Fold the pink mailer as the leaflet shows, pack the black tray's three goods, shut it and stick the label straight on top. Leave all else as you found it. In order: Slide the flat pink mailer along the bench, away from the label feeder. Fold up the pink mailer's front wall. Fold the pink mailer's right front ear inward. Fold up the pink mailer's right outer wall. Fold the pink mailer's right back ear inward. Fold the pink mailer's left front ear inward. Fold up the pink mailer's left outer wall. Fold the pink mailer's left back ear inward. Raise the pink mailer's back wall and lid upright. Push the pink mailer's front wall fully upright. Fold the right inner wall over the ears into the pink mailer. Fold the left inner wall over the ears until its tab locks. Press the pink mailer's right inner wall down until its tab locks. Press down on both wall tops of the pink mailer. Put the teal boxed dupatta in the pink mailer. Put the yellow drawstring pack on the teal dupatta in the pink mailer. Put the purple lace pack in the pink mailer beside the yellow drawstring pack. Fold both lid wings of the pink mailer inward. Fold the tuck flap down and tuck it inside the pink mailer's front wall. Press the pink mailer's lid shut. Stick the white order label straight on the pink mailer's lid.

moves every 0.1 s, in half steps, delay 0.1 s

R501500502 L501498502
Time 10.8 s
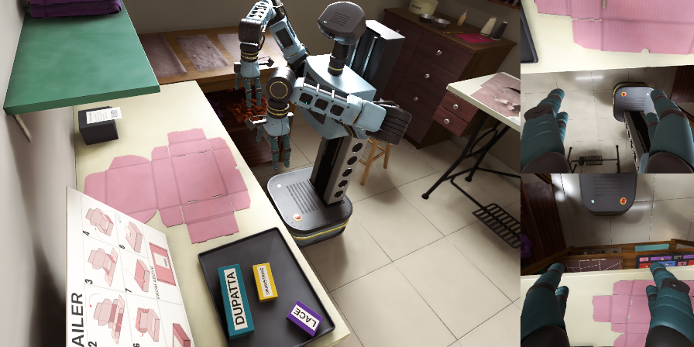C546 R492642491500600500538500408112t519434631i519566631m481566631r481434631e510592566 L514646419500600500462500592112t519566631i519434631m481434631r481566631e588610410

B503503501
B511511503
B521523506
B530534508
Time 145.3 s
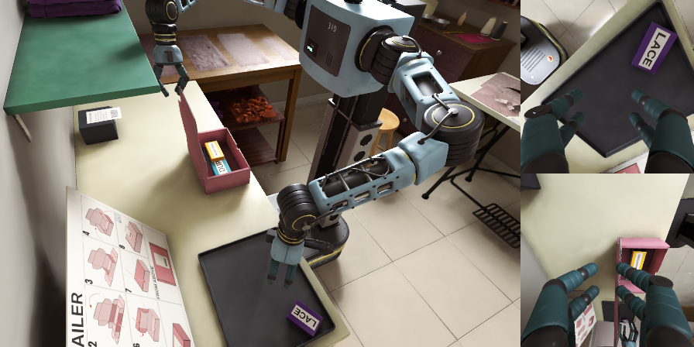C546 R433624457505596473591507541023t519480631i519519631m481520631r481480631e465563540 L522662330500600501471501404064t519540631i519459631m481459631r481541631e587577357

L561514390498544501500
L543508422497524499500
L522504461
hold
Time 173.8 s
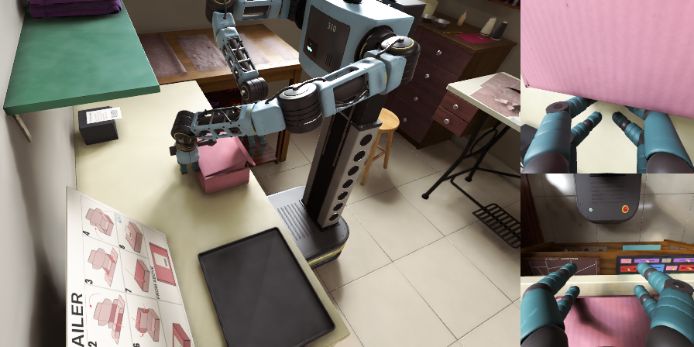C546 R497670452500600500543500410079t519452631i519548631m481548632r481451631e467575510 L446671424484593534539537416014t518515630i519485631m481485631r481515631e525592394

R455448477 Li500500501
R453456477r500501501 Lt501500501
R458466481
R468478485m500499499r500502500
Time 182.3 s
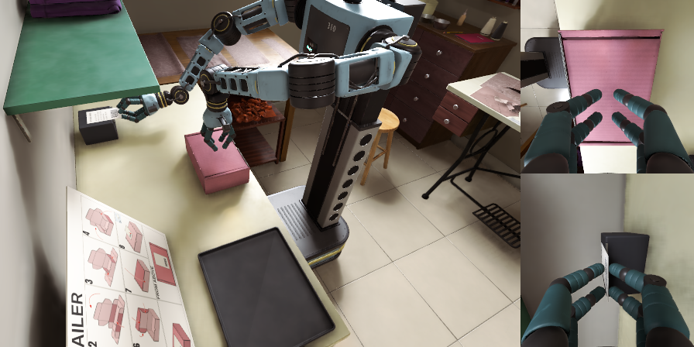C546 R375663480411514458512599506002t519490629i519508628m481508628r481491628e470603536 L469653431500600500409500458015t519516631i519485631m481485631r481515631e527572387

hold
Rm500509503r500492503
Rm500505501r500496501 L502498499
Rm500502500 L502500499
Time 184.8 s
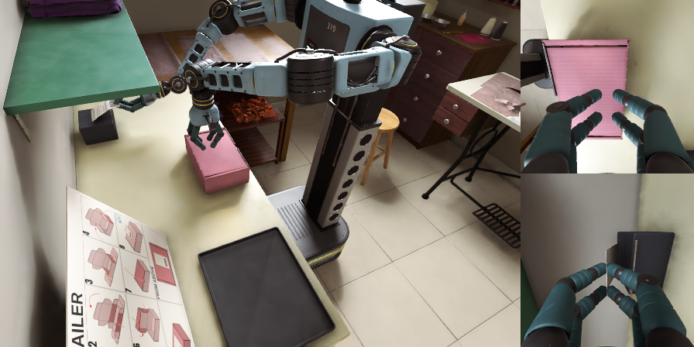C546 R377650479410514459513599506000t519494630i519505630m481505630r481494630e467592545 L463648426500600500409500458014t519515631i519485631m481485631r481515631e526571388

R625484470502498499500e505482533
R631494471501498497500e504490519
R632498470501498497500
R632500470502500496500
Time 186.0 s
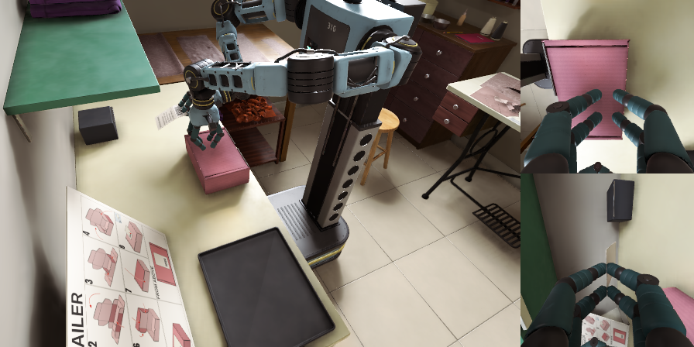C546 R441646465411521458519598509000t519494630i519505630m481505630r481494630e468593548 L463648426500600500409500458014t519515631i519485631m481485631r481515631e526571388

R631500468e513562438
R626506457501500497500e523574431
R615514441501500497500e530578416
R593524419
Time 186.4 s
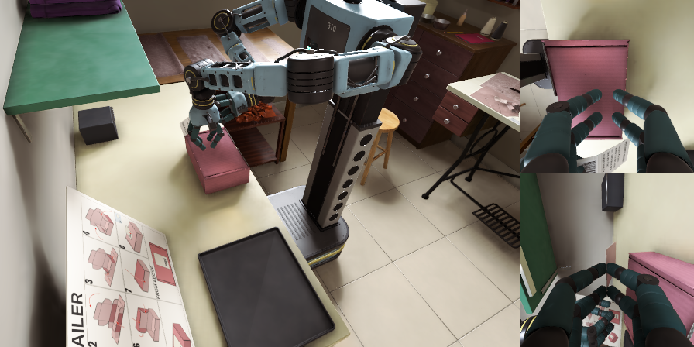C546 R463646460412523459521597510000t519494630i519505630m481505630r481494630e470603538 L463648426500600500409500458014t519515631i519485631m481485631r481515631e526571388

R569530406
R542524427
hold
hold
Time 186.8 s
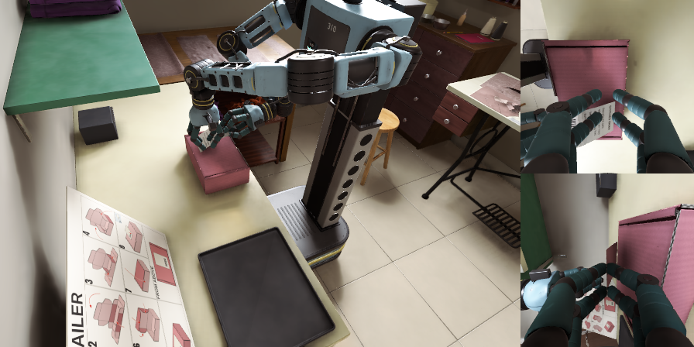C546 R476650446412524459522597510000t519494630i519505630m481505630r481494630e476614522 L463648425500600500409500458014t519515631i519485631m481485631r481515631e526571388

hold
hold
hold
hold
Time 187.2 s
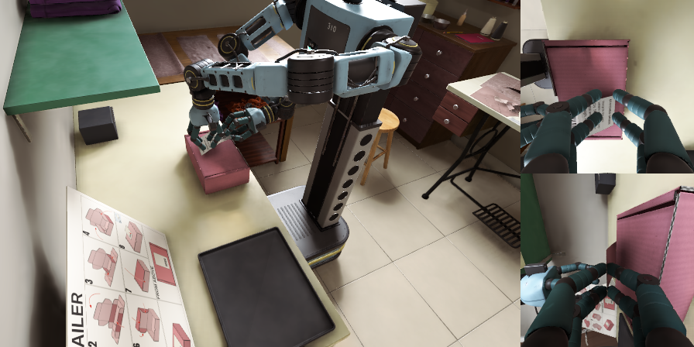C546 R477651444412524459522597510000t519494630i519505630m481505630r481494630e477614521 L463648426500600500409500458014t519515631i519485631m481485631r481515631e526571388

R500500500
R500500500
hold
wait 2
R498514501500498500500 L492504520
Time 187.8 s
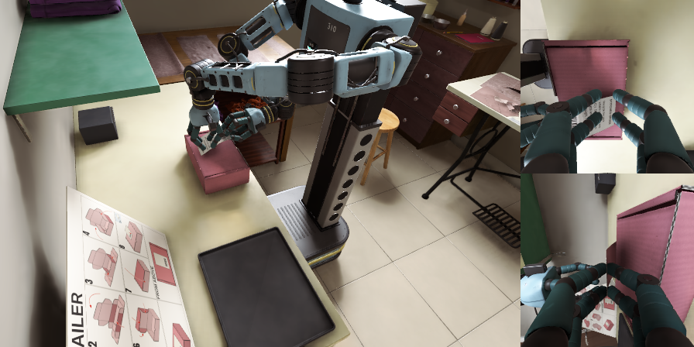C546 R477651444412524459522597510000t519494630i519505630m481505630r481494630e477614521 L463648426500600500409500458014t519515631i519485631m481485631r481515631e526571388

R496526501502498499500 L481510540
R496532501504498492500 L474518554
R498526501507498485500 L475526556
R501516502507498485500 L482540541
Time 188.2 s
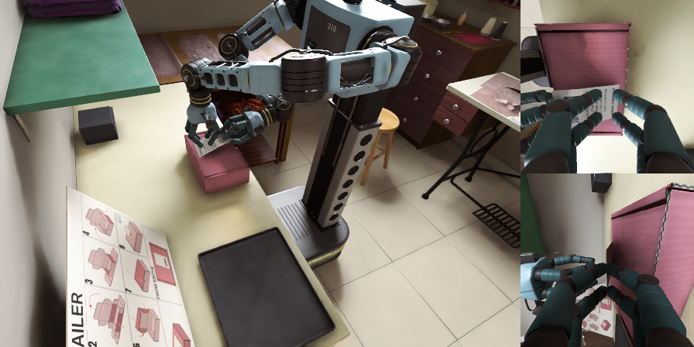C546 R476655444413527458524596512000t519494630i519505630m481505630r481494630e477615521 L459650432500600500409500458014t519515631i519485631m481485631r481515631e523573393

L491552523
R503502501502500496500 L498550508
L501542502e494518516
L502534499e495512513
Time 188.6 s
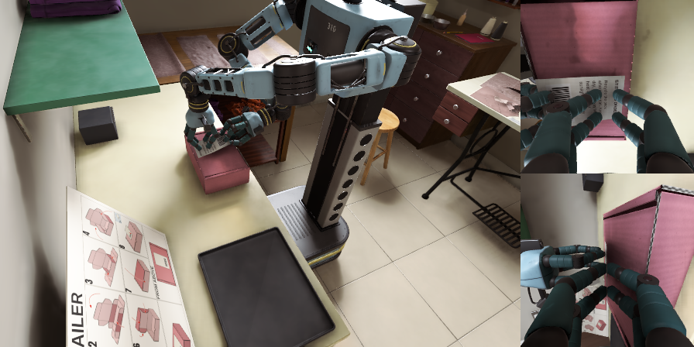C546 R476657444415533458529595514000t519494630i519505630m481505630r481494630e477615523 L457658436500600500409500458014t519515631i519485631m481485631r481515631e520579399

L503528501e497514509
L503520501
Lt500501501
hold
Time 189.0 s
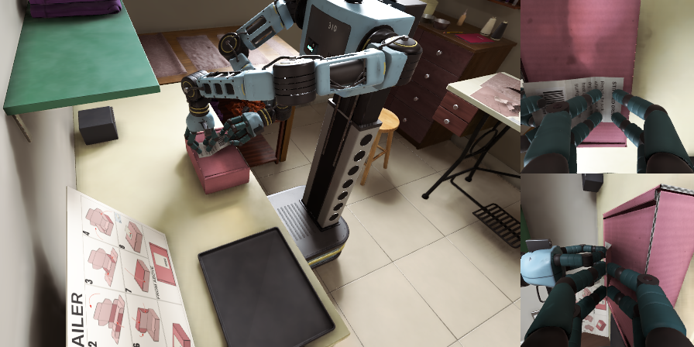C546 R476657444415533459529595514000t519494630i519505630m481505630r481494630e477615523 L457661436499600500409499457013t519514630i519485631m481485631r481514630e520580400

Lt500499500i500504499m500504499r500498500
Lt500496498i500510496m500510496r500492497
Rt500506497i500490495m500490495r500511495 Lt500492497i500515494m500515494r500487495
Rt500502499i500497498m500497498r500504498 Lm500512495
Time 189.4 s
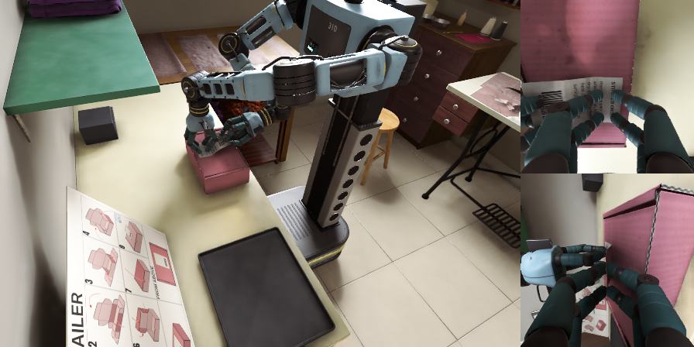C546 R476657444415533459529595514000t519494630i519505630m481505630r481494630e477615523 L457661436499600500409499457006t519512629i519489629m481490629r481511629e520580400

Rt500499500i500501500m500501500r500499500 Li500507497
Rt500497500i500503500m500503500r500497500 Lt500499501i500502500m500503499r500497499
Rt500495500i500505500m500505500r500495500 Lt500501502i500498502m500500501r500500501
Rt500492500i500510500m500509500r500491500 Lt500502502i500496502m500498501r500502501
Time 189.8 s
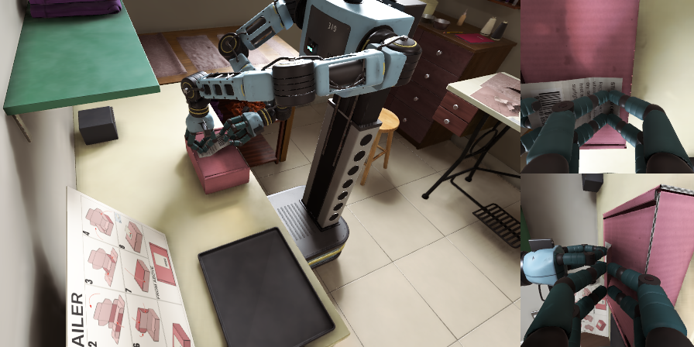C546 R476657444415533459529595514000t519492630i519507630m481508630r481492631e477615523 L457662436499600499409499458000t519509627i519495627m481494628r481507627e520581400

Ri500511500r500493500 Lt500503503i500496502m500496502r500503502
Rt500496501i500510501 Lt500503502i500495502m500496502r500504502
Ri500508501 Lt500504502i500495502m500495502r500504502
Ri500507501 Lt500504502i500495502r500505502
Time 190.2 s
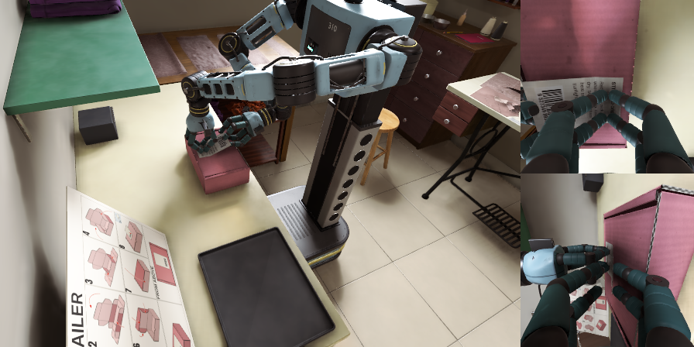C546 R476657444415533459529595514014t519484631i519515630m481516631r481485631e477615523 L457662436499600499409499458001t519509628i519492629m481492629r481508628e520580401

R501502502i500507501 Li500495502m500495502
R508502504 Lt500504502i500495502r500505502
R517502510 Li500495502m500495502
R525502512i500506502 Lr500505502
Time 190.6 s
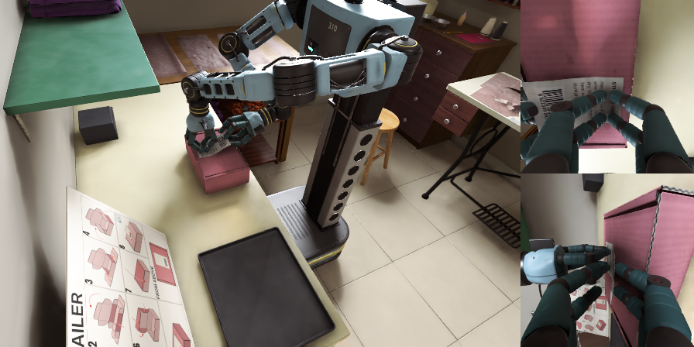C546 R476657444415533459529595515016t519484631i519517631m481516631r481484631e477615523 L457662436499600500409499458002t519510628i519492629m481491629r481508628e520581401

R530502516
R534502518i500503500 Li500495502
R539500524i500501499
R544496550e509516523 Lt500505502r500505502
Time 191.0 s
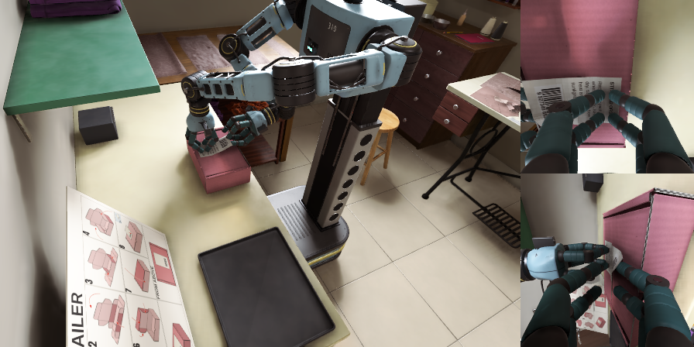C546 R480657446415532458529595515019t519484631i519520633m481516631r481484631e478616523 L457661436500600500409500458005t519510629i519488630m481488630r481509629e520580400

R543490577i500499498e513526561 L501512494
R516488598i500496497e515522606 L501496494
R477492601i500496499e509502630 L504478499t500501501i500501500m500502500r500500501
R447496597i500497500 L523476513i500501500
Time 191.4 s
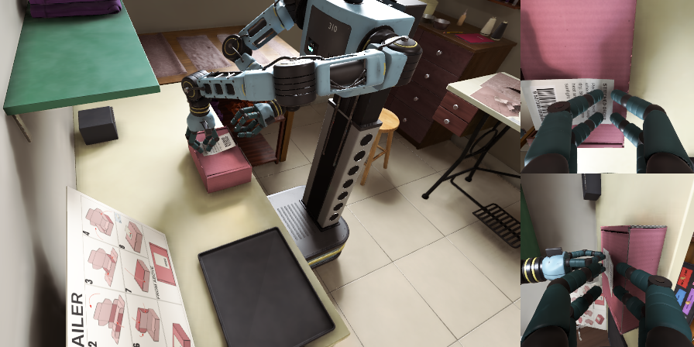C546 R485655459415533458530594515018t519484631i519519631m481516631r481484631e479619532 L458661436500600500409500458010t519513630i519487630m481487630r481512630e520581400

R439498595 L549480532t500502501i500498501m500498501r500502501
R435496593i500498500 L568492546
R435496593 L570498546e504484488
R434498591 L551510533r500502500
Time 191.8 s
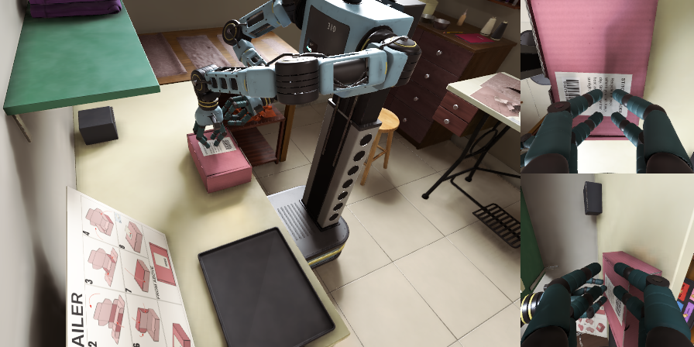C546 R474655475415533458529594515016t519484631i519517631m481516631r481484631e478612553 L465658441499600500409499458013t519515631i519486631m481486631r481514631e521577397

R436500587 L527520518
R456500559 L509526506
R477500530 L503526501
L503518498
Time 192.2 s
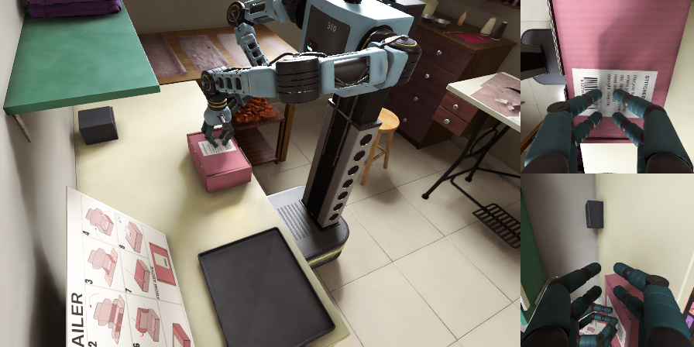C546 R464655488415533458529595514015t519484631i519516631m481516631r481484631e481600570 L469661445500600500409500458013t519515631i519485631m481485631r481515631e521577396

L505512497
L505494497
L505478494
R502498499 L512476479
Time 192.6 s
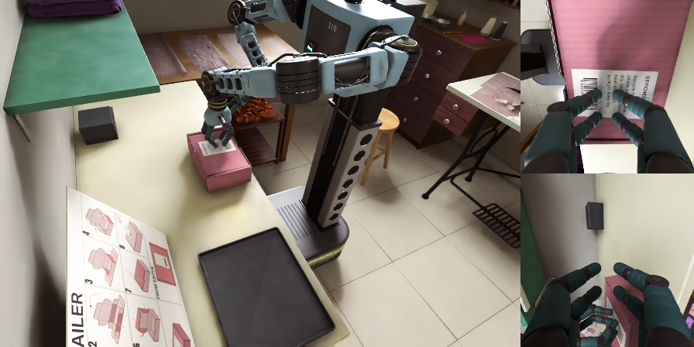C546 R463655489415533459529595514015t519484631i519516631m481516631r481484631e482599571 L469661445500600500409499458014t519515631i519485631m481485631r481515631e521577397

L520482465
L519502468
L512516479e503500493
L505526494e498510504
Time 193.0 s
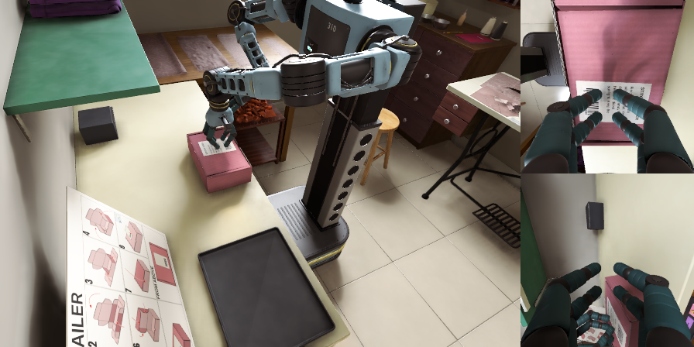C546 R463655489415533459529595514015t519484631i519516631m481516631r481484631e482599571 L472659440500600500409500458014t519515631i519485631m481485631r481515631e524575392

L502526499e496512508
L503520501
hold
hold
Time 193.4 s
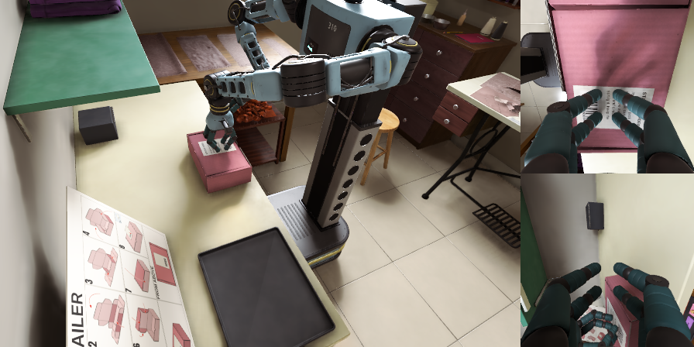C546 R464655489415532459529595514015t519484631i519516631m481516631r481484631e482599571 L472661440499600500410499457013t519515631i519485631m481485631r481515631e523576392

hold
Li500499500m500499500
Lr500501501
hold
Rt500494500i500506500m500506501r500494501 L504508499t499508501i500492500m500492500r500508501
Rt500482500i500518500m500518501r500482501 L504472499t499523501i500478499m500478499r500523501
Rt500474500i500526500m500526500r500474500 L507434493t499535500i500464498m500465498r500537500
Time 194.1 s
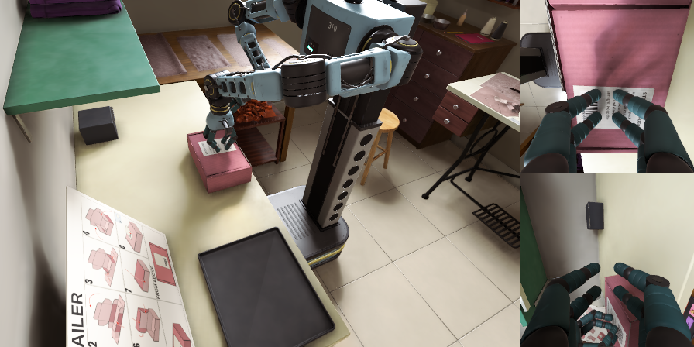C546 R463655489415533459529595514021t519481631i519518631m481519631r481482631e482599571 L472661440499600500409499458018t519516630i519482631m481482631r481516630e523576392

Rr500478500 L516408470t500530498i500475499m500475499r500530499
L534414443t501511499i500488500m500488500r500513499e543448442
L549440416t501499500i500499501m500499501r500501500e558456429
L558464397r500497500e569470424
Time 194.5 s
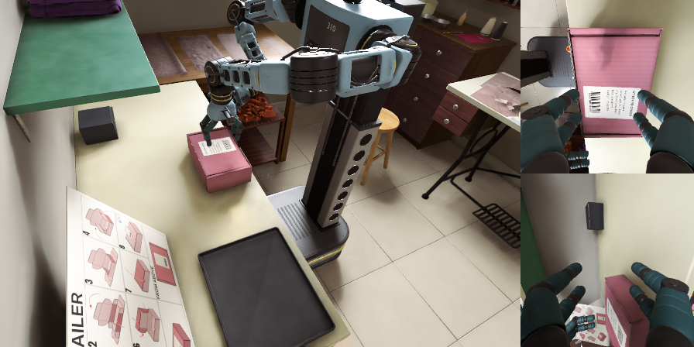C546 R463655489415533459529595514067t519458631i519541631m481541631r481459631e482599571 L475648434499600500409499458076t518547630i519455631m481455631r481546631e527570386

Rt500499500 L561482388r500497500e579484421
L562486385t500498500i500501500e584486428
L563488387
L563488387
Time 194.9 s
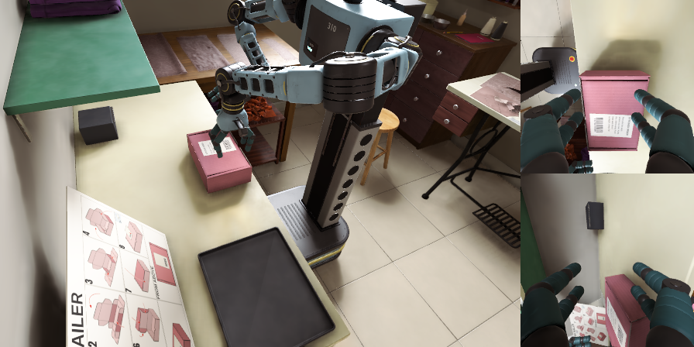C546 R463655488415533459529595514069t519457631i519542631m481543631r481457631e482599571 L485644415499600500409499458071t519543631i519457631m481457631r481544631e541565373

L561488388
L557488393
L543492425
L524496461
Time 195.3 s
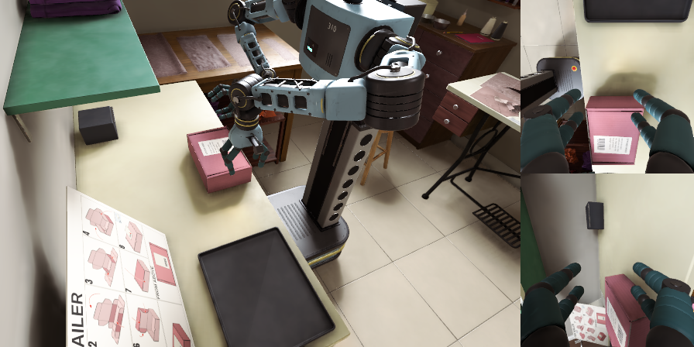C546 R463655488415533458529595514069t519457631i519542631m481543631r481457631e482599571 L495642397499600501409499458070t519543631i519457631m481457631r481543631e558565363

hold
hold
hold
hold
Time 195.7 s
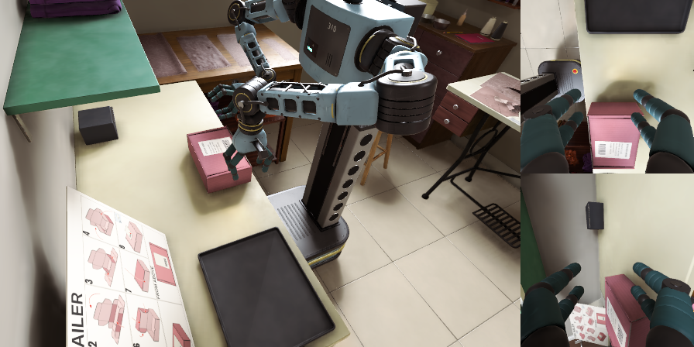C546 R463655488415533459529595514069t519457631i519542631m481543631r481457631e482600571 L496642394500600500409500458070t519543631i519457631m481457631r481543631e562565361

hold
hold
hold
hold
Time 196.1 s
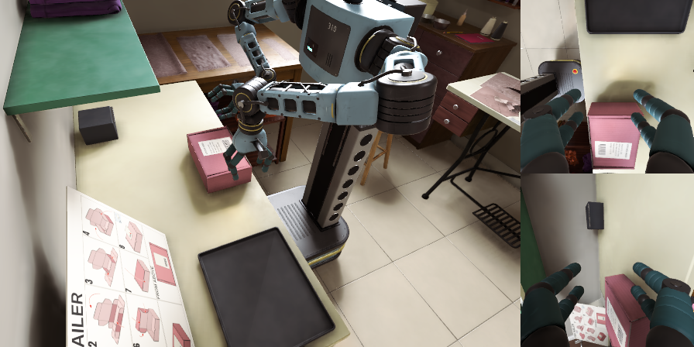C546 R463655488415533459529595514069t519457631i519542631m481543631r481457631e482600571 L496642394500600500409500458070t519543631i519457631m481457631r481543631e562565361

hold
hold
hold
hold
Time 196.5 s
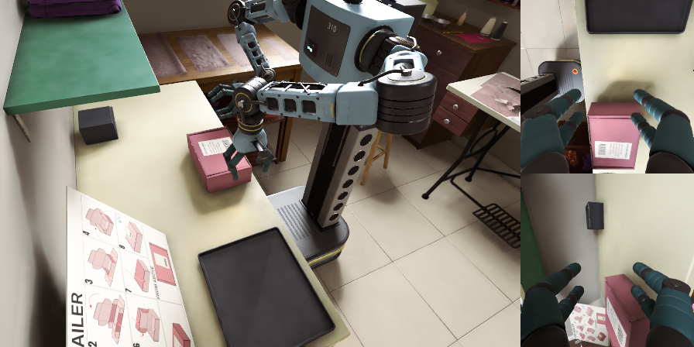C546 R463655488415533459529595514069t519457631i519542631m481543631r481457631e482600571 L496642394500600500409500458070t519543631i519457631m481457631r481543631e562565361

hold
hold
hold
hold
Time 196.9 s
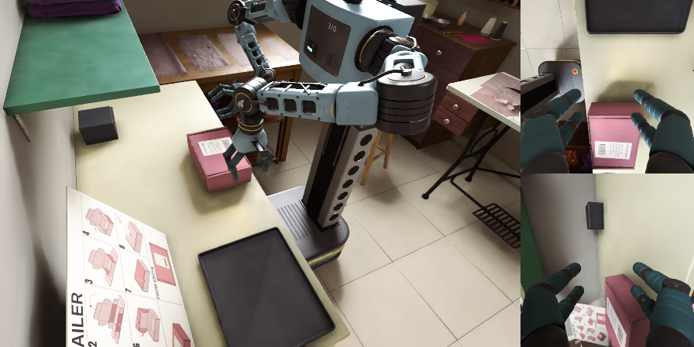C546 R463655488415533459529595514069t519457631i519542631m481543631r481457631e482600571 L496642394500600500409500458070t519543631i519457631m481457631r481543631e562565361

done
